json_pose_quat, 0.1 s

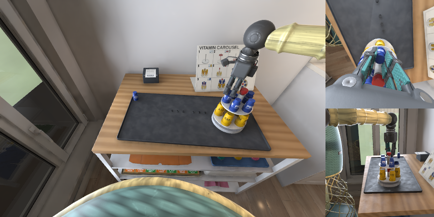R 677 -144 1005, 0 2 -100, 95 -32 -1, 23. Camera 128 23 1371, 67 20 -71, 29 -96 0
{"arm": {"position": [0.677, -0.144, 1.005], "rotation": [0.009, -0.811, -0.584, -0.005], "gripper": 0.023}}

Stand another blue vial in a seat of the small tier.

{"arm": {"position": [0.678, -0.145, 1.004], "gripper": 0.014}}
